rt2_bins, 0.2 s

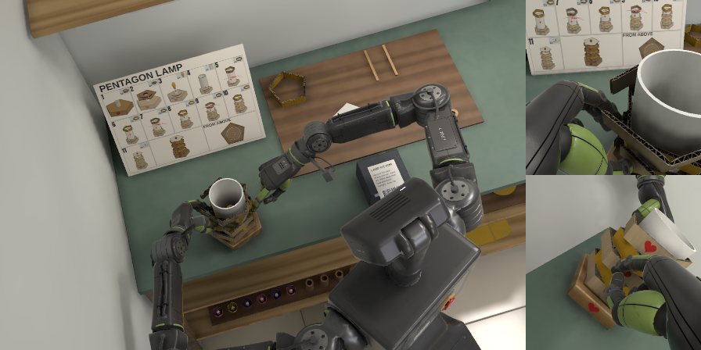R 468 -41 85, 9 28 -96, 27 92 29, 0, tips 33 78 95, 29 109 121, 6 40 65, -10 38 59, -22 38 54. L 541 122 107, -18 -55 -82, -95 32 0, 40, tips 14 -17 125, 23 -73 126, 6 -72 125, -10 -40 66, -21 -39 59. Base. Camera -182 429 1740, 38 -27 -88, -71 -70 -9

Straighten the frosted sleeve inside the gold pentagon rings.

0 128 129 128 128 128 128 255 128 128 128 128 128 128 128 128 128 128 128 128 128 128 128 129 125 128 128 128 128 164 128 125 127 128 128 127 128 129 127 128 128 127 128 128 128 128 128 128
